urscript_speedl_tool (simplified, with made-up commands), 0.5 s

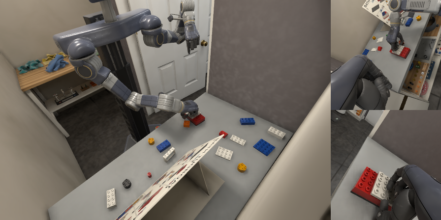R 61 623 616, 15 98 10, 83 -18 52, 12, tips 17 28 106, 18 65 107, 7 45 63, -10 43 56, -22 42 50. L 93 390 912, 1 100 0, -7 0 100, 0, tips 21 -44 80, 17 -48 125, 6 -43 75, -10 -41 66, -23 -38 59. Base. Camera 651, -9 67 73, 99 13 0

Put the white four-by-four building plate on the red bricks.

right: speedl(in_tool([0.001, -0.007, 0.040, 0.00, 0.00, 0.00]), a=5)
right: rq_move(255)
right: set_thumb([0.000, 0.000, 0.000])
right: set_index([0.000, 0.000, 0.000])
right: set_middle([0.000, 0.000, 0.000])
right: set_ring([0.000, 0.000, 0.000])
right: set_little([0.000, 0.000, 0.000])
left: speedl(in_tool([0.002, 0.001, -0.001, 0.00, 0.00, 0.00]), a=5)
left: rq_move(255)
left: set_thumb([0.000, 0.000, 0.000])
left: set_index([0.000, 0.000, 0.000])
left: set_middle([0.000, 0.000, 0.000])
left: set_ring([0.000, 0.000, 0.000])
left: set_little([0.000, 0.000, 0.000])
set_base([0.000, 0.000, 0.000])
